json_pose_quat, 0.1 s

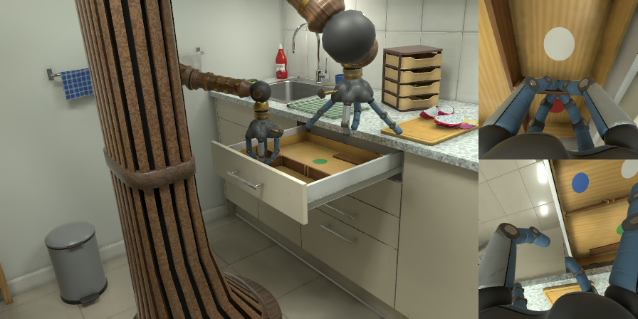R 486 -281 984, 0 0 -100, 87 50 0, 49, tips 0 -34 164, 146 0 158, 0 34 163, -145 0 159. L 372 77 810, -2 0 -100, -66 -75 1, 7, tips 0 12 178, 13 2 177, -1 -14 178, -15 -3 177. Base. Camera -485 -1205 1413, 47 81 -35, 85 -53 -8
{"right": {"position": [0.486, -0.281, 0.984], "rotation": [0.001, -0.500, -0.866, 0.000], "gripper": 0.049, "thumb": [0.000, -0.034, 0.164], "index": [0.146, 0.000, 0.158], "middle": [0.000, 0.034, 0.163], "ring": [-0.145, 0.000, 0.159]}, "left": {"position": [0.372, 0.077, 0.810], "rotation": [0.002, 0.935, -0.354, -0.011], "gripper": 0.007, "thumb": [0.000, 0.012, 0.178], "index": [0.013, 0.002, 0.177], "middle": [-0.001, -0.014, 0.178], "ring": [-0.015, -0.003, 0.177]}, "base": [0.000, 0.000, 0.000]}

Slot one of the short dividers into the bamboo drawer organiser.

{"right": {"thumb": [0.000, -0.035, 0.164], "index": [0.145, 0.000, 0.158], "middle": [0.000, 0.035, 0.163], "ring": [-0.147, 0.000, 0.158]}, "left": {"gripper": 0.002, "thumb": [0.000, 0.012, 0.177], "index": [0.012, 0.001, 0.176], "middle": [0.000, -0.013, 0.177], "ring": [-0.014, -0.002, 0.177]}}
